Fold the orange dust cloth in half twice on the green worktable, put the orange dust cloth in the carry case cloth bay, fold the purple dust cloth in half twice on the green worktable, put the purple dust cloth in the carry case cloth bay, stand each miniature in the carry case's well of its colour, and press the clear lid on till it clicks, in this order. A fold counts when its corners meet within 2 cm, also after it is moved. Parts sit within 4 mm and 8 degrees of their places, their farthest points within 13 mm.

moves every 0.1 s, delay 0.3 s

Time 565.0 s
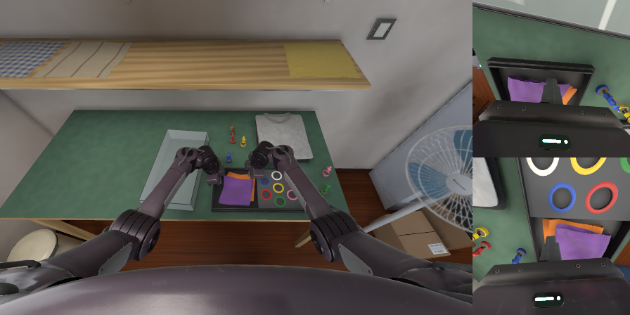C555 R514693360483597514507515401000e555615274 L479698352516599504500496600000e441615275 E500554

hold
hold
hold
R503503501499502497500
R506508503499504494500
R508513503499506493500
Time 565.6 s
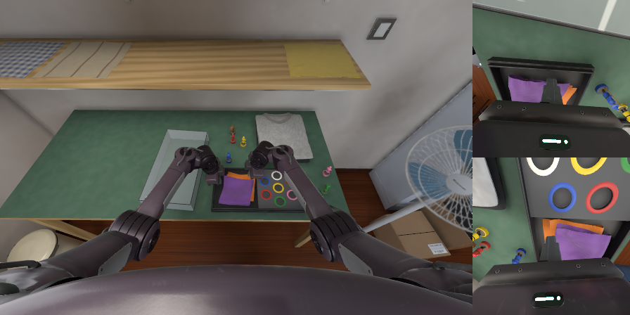C555 R514693360483597514507515401000e555615274 L479698352517598503500496600000e441615274 E500554

R509516503499506493500
R506515501499504495500
R503512500
R501510499
R501507498
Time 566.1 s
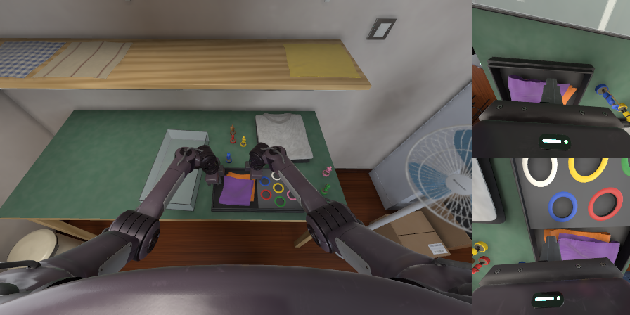C555 R518701362495599512499512401000e553612279 L479698352517598503500496600000e441615274 E500554

R500503500
R500500503
R500499504
R499498503
R499491501
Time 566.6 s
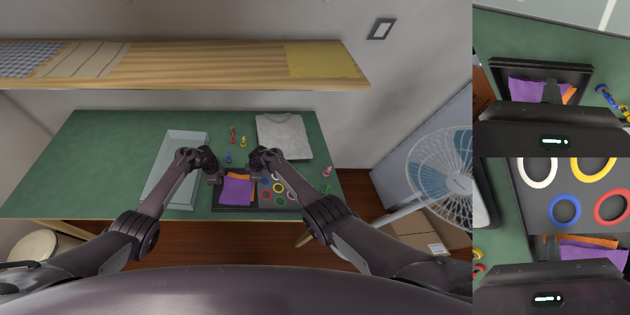C555 R518705363495599512499512401000e550609282 L479698352517598503500496600000e441615274 E500554

R499482499500500501500
R495477497501499504500
R491476497502497508500
R491482497501497508500
R492489498501498506500
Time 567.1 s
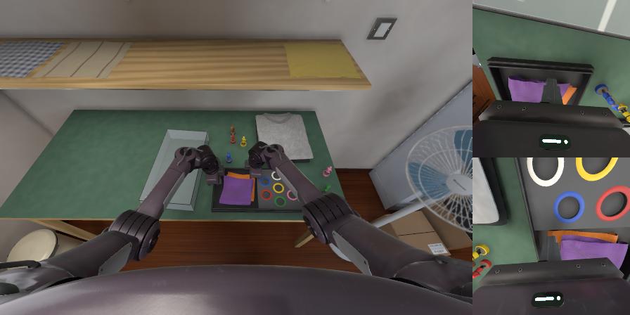C555 R517700364494599512499512401000e551609282 L479698352517598503500496600000e441615274 E500554

R495495498
hold
R500499499500500501500
hold
hold
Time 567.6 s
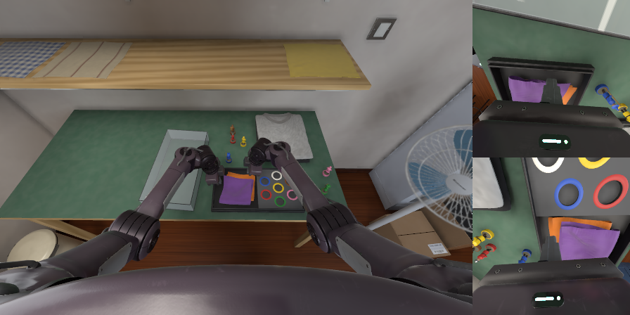C555 R514693364483598514501514401000e554613278 L479698352517598503500496600000e441615274 E500554

R500485498 L500486499
R502470496500501500510 L499471498
R511465487501508501507 L497460495500497500500
R522470475501516502510e502522462 L492457489501492500510
R532481467501522502500e503523452 L482469481502485499508
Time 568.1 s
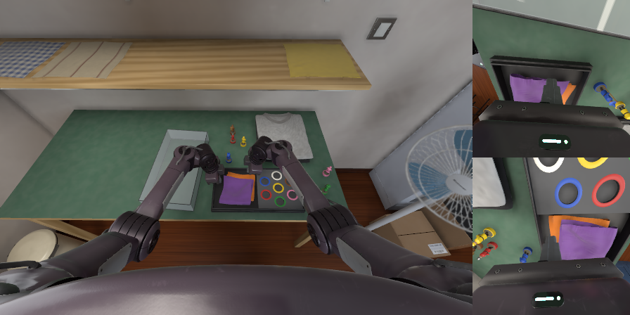C555 R514687363482597514501515401000e554614275 L479691352517598504500496600000e441616272 E500554

R537492463501526503506 L472486473502478499512
R537498462502527503500 L468495471503475499500
R536499463502527504505 L468498471503475499507
R534499464502527504500 L469499472503475498500
R534499465502527504505 L470498473503475498505
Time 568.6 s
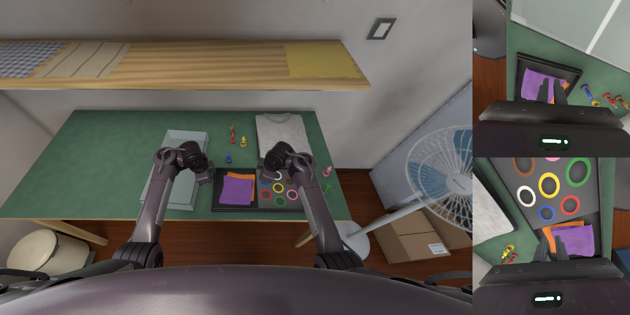C555 R528678349485596523465516408016e556624255 L470678344516598512474493596006e443622260 E500554

R533498466502526504500 L470498474503475498500
R532498467503526504505 L472498474504475497505
R532499467503527504500 L472499474504475497500
R530499468503527505505 L472499475504475497504
R530498469504526505500 L472498476504475497500
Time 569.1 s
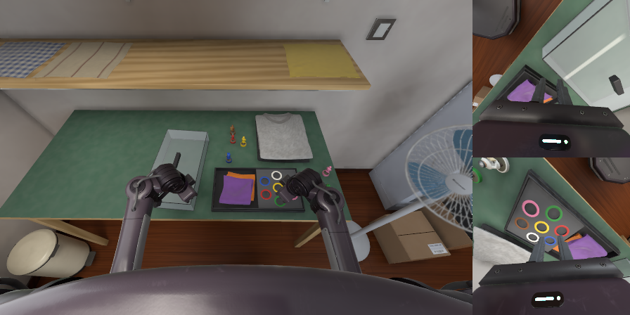C555 R547677330492594533423515438030e561626227 L453677329511596525431489572027e438627235 E500554

R529498470504526504504 L473498476504476497505
R529498471503526504500 L474499476504476497500
R528499472504526504504 L475499477505475497504
R527499472505527504500 L475498477505475497500
R525498473504526504500 L475498477505475497504
